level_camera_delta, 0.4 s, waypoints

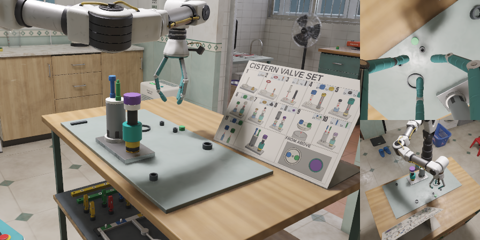R -10 308 1181, -2 100 -1, -47 -1 -88, 48, tips 0 -30 199, 26 15 200, -27 15 199. Base. Camera 1240, 1 31 95, 100 -3 0

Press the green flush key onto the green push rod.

R530579518501521498501t500500500i500500500m500500500 B500500500
